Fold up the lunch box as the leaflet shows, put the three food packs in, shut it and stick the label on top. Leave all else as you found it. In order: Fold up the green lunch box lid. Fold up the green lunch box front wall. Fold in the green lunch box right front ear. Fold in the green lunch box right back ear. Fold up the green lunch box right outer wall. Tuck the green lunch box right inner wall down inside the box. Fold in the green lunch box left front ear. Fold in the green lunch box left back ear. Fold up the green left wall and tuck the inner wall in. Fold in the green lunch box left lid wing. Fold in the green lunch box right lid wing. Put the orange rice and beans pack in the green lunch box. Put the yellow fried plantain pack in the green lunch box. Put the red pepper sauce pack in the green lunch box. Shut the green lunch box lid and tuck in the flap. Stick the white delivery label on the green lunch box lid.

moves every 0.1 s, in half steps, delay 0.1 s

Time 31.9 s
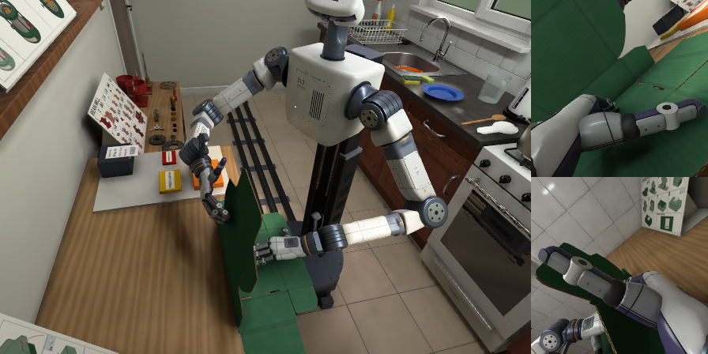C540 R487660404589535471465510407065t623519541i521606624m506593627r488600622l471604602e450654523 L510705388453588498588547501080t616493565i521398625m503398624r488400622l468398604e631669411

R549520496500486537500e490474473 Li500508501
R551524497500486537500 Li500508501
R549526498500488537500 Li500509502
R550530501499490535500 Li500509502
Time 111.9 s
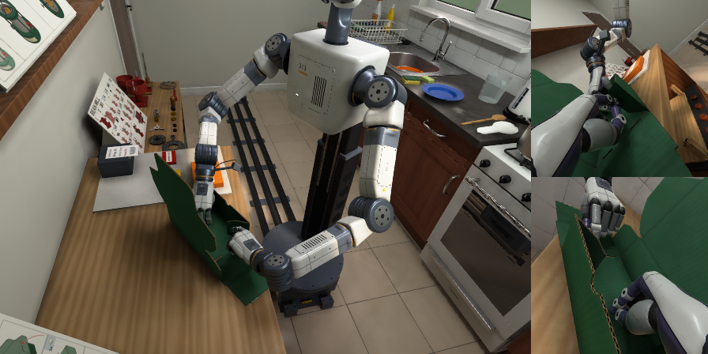C540 R461698421499600490495490401000t514549621i522549625m504550624r488551622l472553609e455651532 L486698393458584534540550423000t533422594i528391622m505460564r490463559l478462554e582659397

Rt502506496i500494498m499497499
Rt501497500i501499500m500500501 L498500499500500500500
Rt500494501i499503501m500501502 L499500497i501498499
Rt500495501
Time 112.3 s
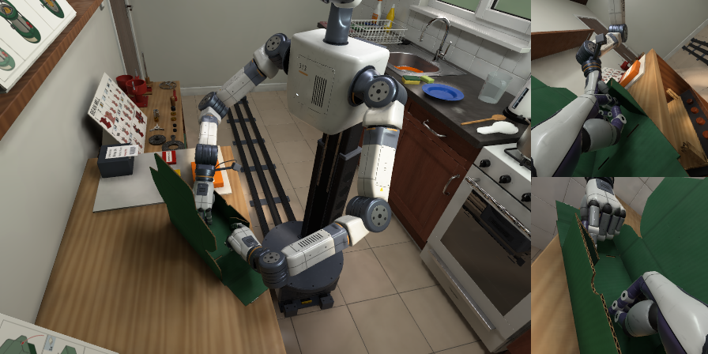C540 R461698420499600490495490401000t513546621i523548625m503549624r488551622l472553609e455651532 L486698395459585535538550422000t533422594i528390621m505460564r490463559l478462554e580659398

hold
Rm499502501
Rt500497500
hold
Rm499503502
Li501500500
hold
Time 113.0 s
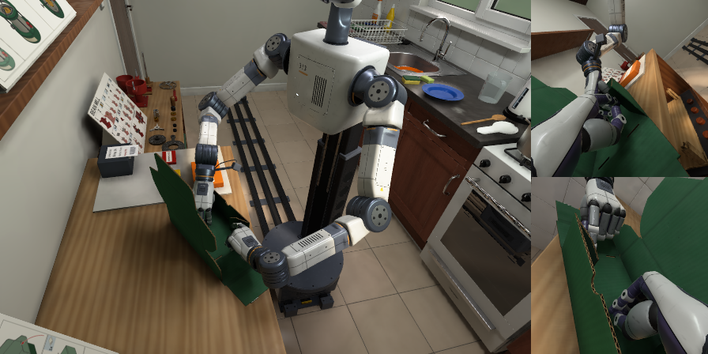C540 R461698421499600490495490401000t513544620i523550625m503549624r488551622l472553609e455651532 L486698395459585535538550422000t533422594i529390621m505460564r490463559l478462554e581659398

hold
Rt500498501
L499502502i501500500e502494497
L498502503
Li501500500
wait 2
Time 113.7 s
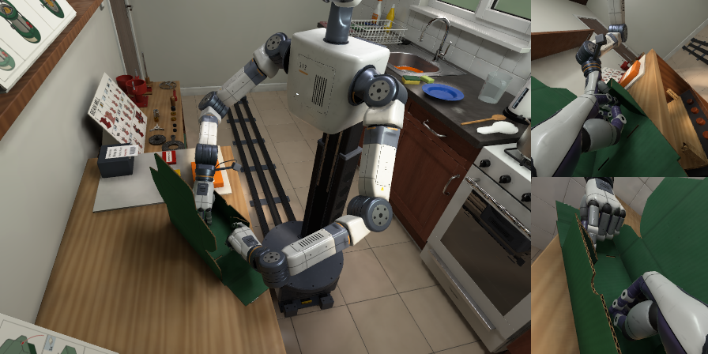C540 R461698421499600490495490401000t513543621i523550626m503549624r488551622l472553609e455650532 L486698396459584535538550422000t533422594i529390621m505460564r490463559l478462554e581659397

L520498458502486497500
L540496416505474492500
L554496392507466490500
L549496393509464489500
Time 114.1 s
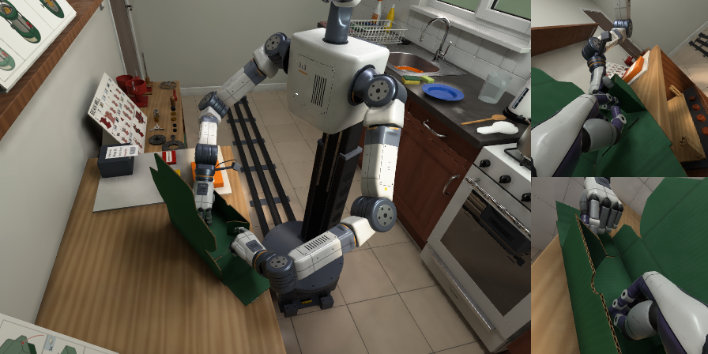C540 R461698421499600490495490401000t513543621i523550626m503549624r488551622l472553609e455650532 L492697385459585532548551428000t533422594i530390621m505460564r490463559l478462554e587657395

L529498397509462489500i499500500
L503500408508462491500
L481504416508462491500
L467506423508462491500
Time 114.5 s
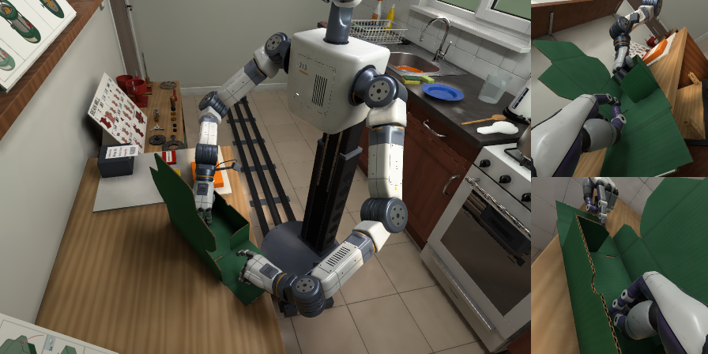C540 R461698421499600490495490401000t513543621i523550626m503549624r488551622l472553609e455650532 L497697367457586527566551445000t533422594i529390621m505460564r490463559l478462554e589655392

L456504435508462491500
L453506455507464493500
L461508501503476495500e504510508
L474510547
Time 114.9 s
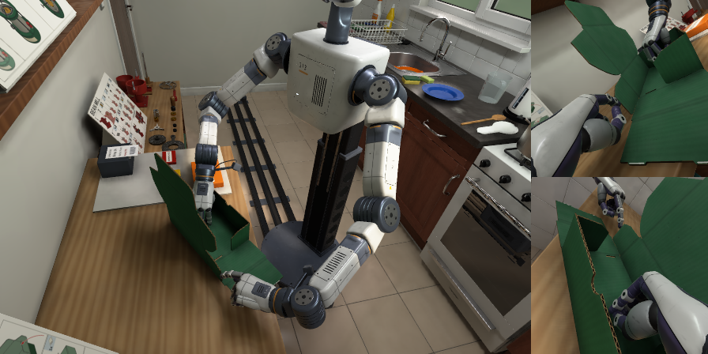C540 R461698421499600490495490401000t513543621i523550626m503549624r488551622l472553609e455650532 L489697354455587521581549467000t533422594i529390621m505460564r490463559l478462554e582653391

L503512569500510500500
L525510564499524502500
Rm500502501 L519512563498532503500
L497514567498534503500
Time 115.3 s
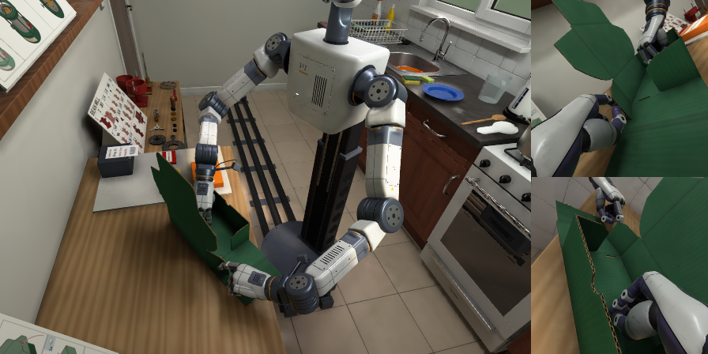C540 R461698421499600490495490401000t513543621i523550626m503549624r488551622l472553609e455650532 L489699364457587523580549465000t533422594i528390621m505460564r490463559l478462554e588656394

L468510567493528507500i502501500
Rt499499501 L452504559482516512500
L445502548477498516500i502500500
L448502535476484518500
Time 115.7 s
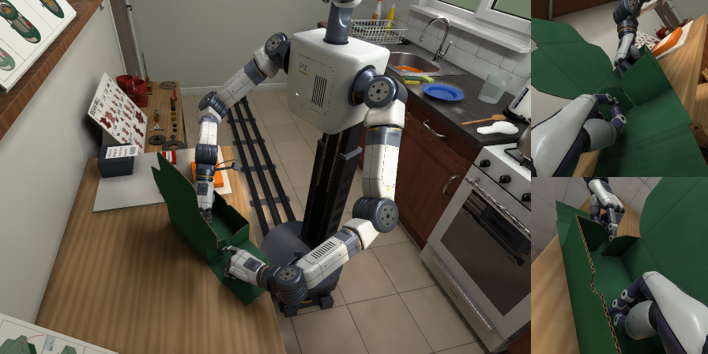C540 R461698421499600490495490401000t513543621i523550626m503549624r488551622l472553609e455650532 L485701378456586525569550448000t533422594i528392621m505460564r490463559l478462554e585659397

L454500523476476518500i501499500
Ri500500499 L461500513477474516500i500499500e522522531
Ri499500500 L475500505486480510500i500498500
Ri500499500
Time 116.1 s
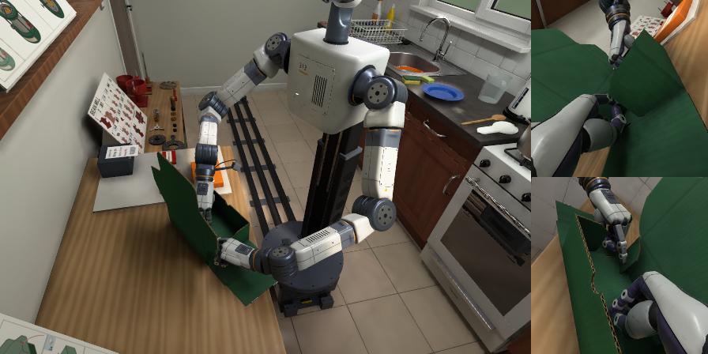C540 R461698421499600490495490401000t513544621i523550626m503549624r488551622l472553609e455650532 L475700382444583504571550450000t533422594i530391622m505460564r490463559l478462554e588664404

L497500498499498502500i499498500
Rm500501501 Li499498499
L498502499i498499499
Li499500500
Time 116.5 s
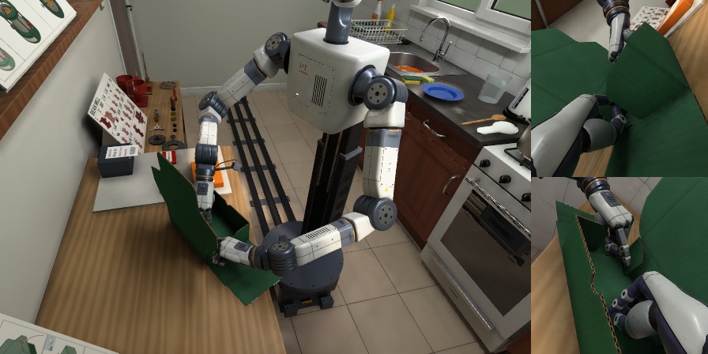C540 R461698421499600490495490401000t513543621i523550626m503549624r488551622l472553609e455650532 L474700383443582500571550451000t533422594i530390622m505460564r490463559l478462554e589665405

Li499499499
L504500493503500499500i499500500
L538494472511502495500i499499499
L573486450517506492500i499500500
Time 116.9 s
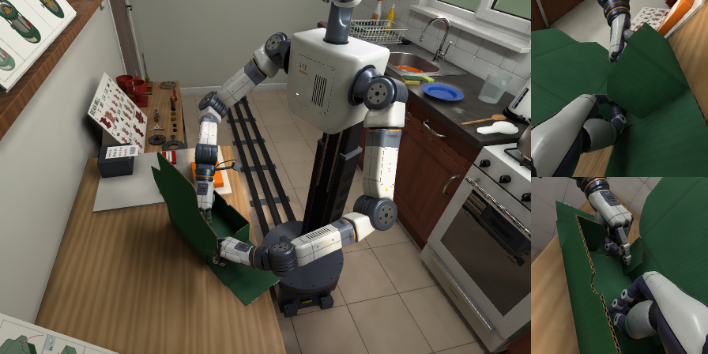C540 R461698421499600490495490401000t513543621i523550626m503549624r488551622l472553609e455650532 L475700382443582501571550451000t533422594i529389621m505460564r490463559l478462554e589665405

Ri499499500 L598482438523508491500
L602484443524506492500i500501500
L607490460522502495500
Rt500499500 L612498483518498498500i501501500
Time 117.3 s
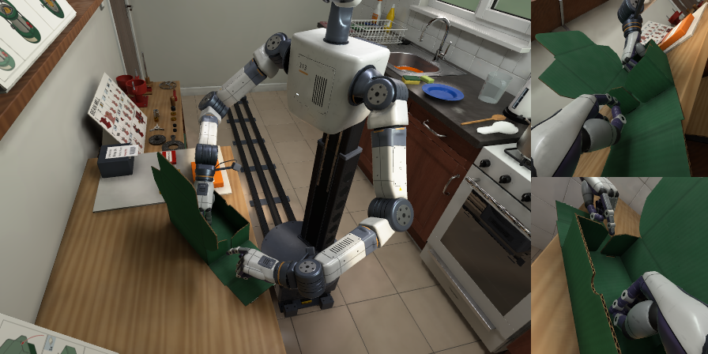C540 R461698420499600490495490401000t513543622i522549625m503549624r488551622l472553609e455650532 L497696371447583517572554457000t533422594i528390621m505460564r490463559l478462554e601660399

L617508505516492501500e601494525
Rt502511495i499493497m500499500 L615510518514490504500e606494539
Rt504524489i498486494m500495498 L613514524513488506500e603494551
Rt505530484i497483491m501493496 L606512524510488507500e590492552
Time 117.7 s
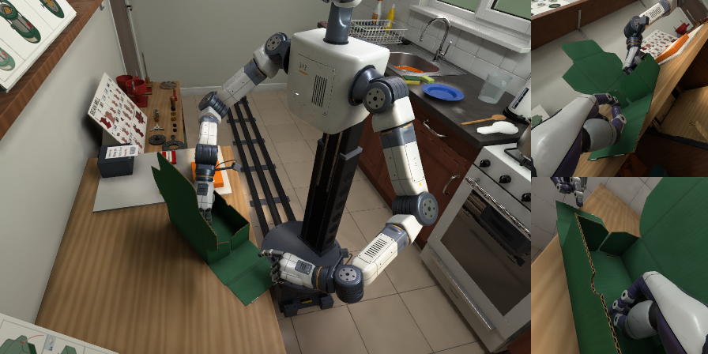C540 R461698420499600490495490401000t513544621i523548625m503549624r488551622l472553609e455650532 L518697373445581521573559466000t533422594i529390621m505460564r490463559l478462554e617659403

Rt505528486i496486493m501493497 L568508513
Ri496491494m502493497 L526504505
Rt505520489i498488493 L498502499
Rt505517490i500488494m502493497
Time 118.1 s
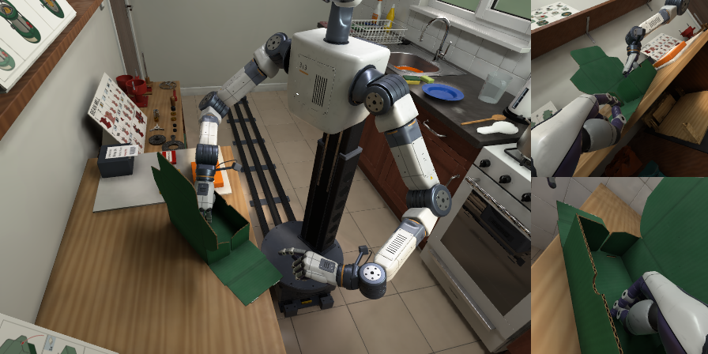C540 R461698421499600490495490401000t512553618i520545623m502550624r488551622l472553609e455650532 L530698375442579521573562471000t533422594i529390621m505460564r490463559l478462554e629658411

Rt504509495i501492498m502495499
Rt502501498i502497499m502497500
Rt501493501i503502501m502499501 L500508500502498501500
Rt499490502i501504502m501500501 L513544499504492508500
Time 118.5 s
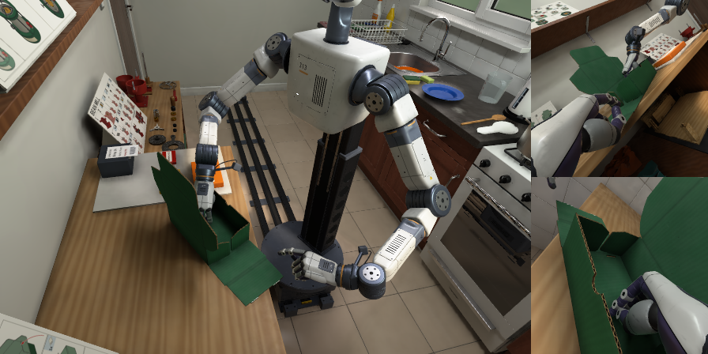C540 R461698421499600490495490401000t514552618i523545624m503549624r488551622l472553609e455650532 L530699375442578521573562472000t533422594i529390621m505460564r490463559l478462554e629658411

Rt498491502i501505502 L524582499506486513500
Ri502505502 L517594492506482516500
Rt497492502 L494576480505484515500
Rt497492502 L465536470
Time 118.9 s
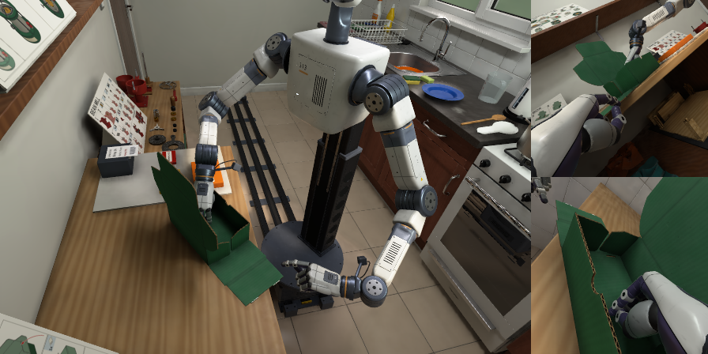C540 R461698421499600490495490401000t514550618i523545624m503549624r488551622l472553609e455650532 L533713374433572518569569481000t533422594i529390621m505460564r490463559l478462554e625664418

Ri502505502 L448496466501502503500
Rt496492501i503506502 L450454474498512499500e476486456
L462428489499518497500i499501501
L465414499499524497500
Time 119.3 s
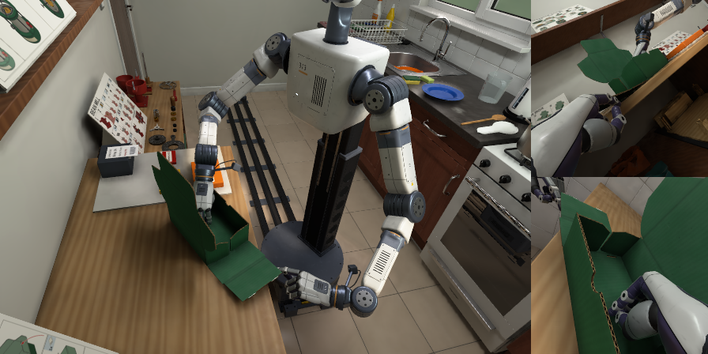C540 R460698420499600490495490401000t514549617i523545624m503549624r488551622l472553609e455650532 L524710369432570521567571479000t533422594i530391621m505460564r490463559l478462554e615666413

Ri503507502 L463416505499528497500i499500500
Rt496493502 L456422509499530497500i499498500
L448426514499532497500i500497499
L441432517499534497500
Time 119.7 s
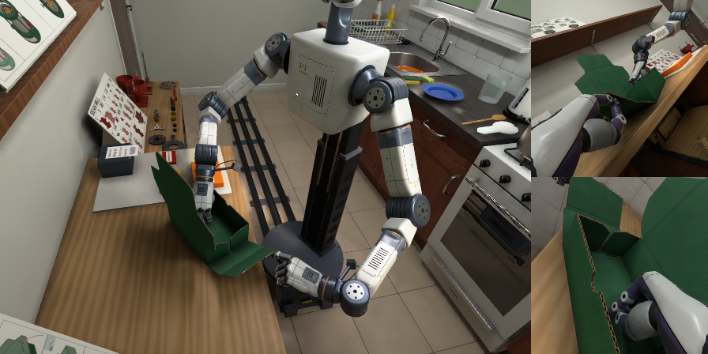C540 R460698420499600490495490401000t514548616i524545624m504548623r488551622l472553609e455650531 L515692371440572535562570464000t533422594i528392622m505460564r490463559l478462554e610660401

Rt496493502 L434436521497536498500i500497499
L429448528497536498500i500496498
L426454533498534496500e416476464
L426464540499526497500e428482479
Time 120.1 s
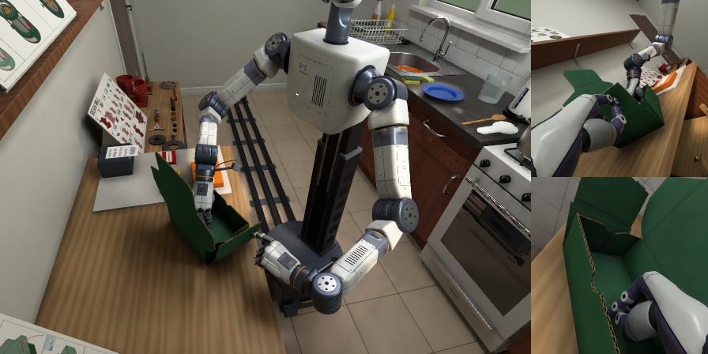C540 R460698420499600490495490401000t514548616i524545624m504548623r488551622l472553609e455650531 L504681376450573546553568450000t533422594i528390622m505460564r490463559l478462554e598657395

L431472543498516499500
L458486532
L482494512500502500500i500499500
hold
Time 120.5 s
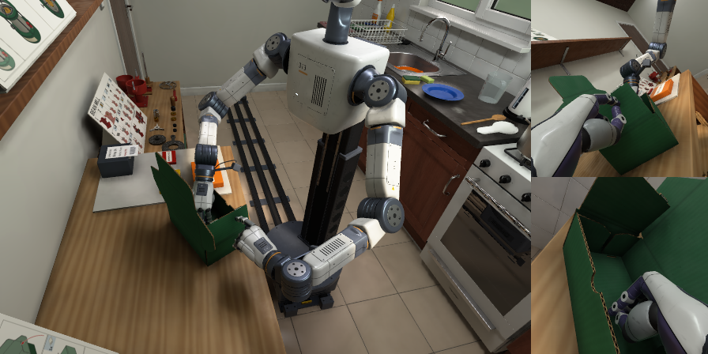C540 R460698420499600490495490401000t514548616i524545624m504548623r488551622l472553609e455650531 L493676383455574550549567444000t533422594i528389621m505460564r490463559l478462554e587655392

hold
L500502500i501500500
hold
Li500502501
Lt500506508i499502501m500501504r500500501
Lt497528524i496503502m500500523r500505511l501503505
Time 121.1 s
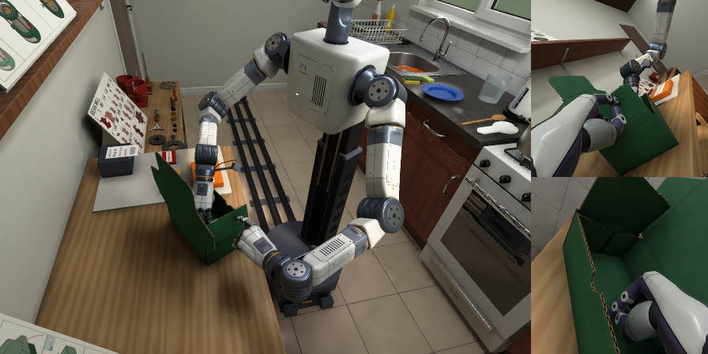C540 R460698420499600490495490401000t514548616i524545624m504548623r488551622l472553609e455650532 L493676383455574550548567444000t533422595i529389621m505460564r490463559l478462554e586655392

Lt491557531i496505503m500474552r498491545l501502528
Lt484578521i496504502m499441555r497455561l498479551
Lt486559509i497503501m499442537r496429549l492440545
Lt490540497i497501500m499461511r496437520l493436523
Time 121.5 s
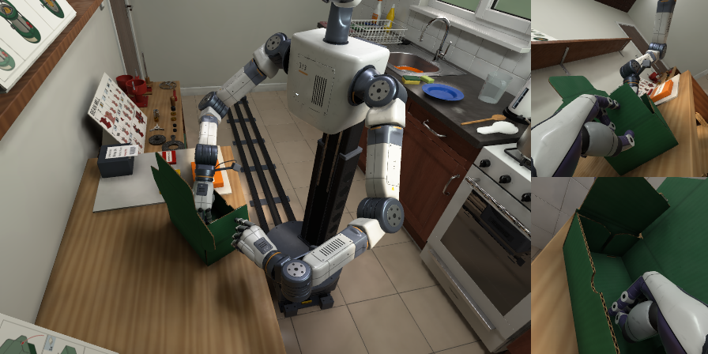C540 R460698420499600490495490401000t514548616i524545624m504548623r488551622l472553609e455650532 L493676383455574550548567444040t526472626i525393624m505440614r489457602l479465582e586655392

Lt495518496i496500500m500481500r501467501l497451497
Lm500489499r501489498l500483494
Ll500492496
Lt500501500i499499500m500497500
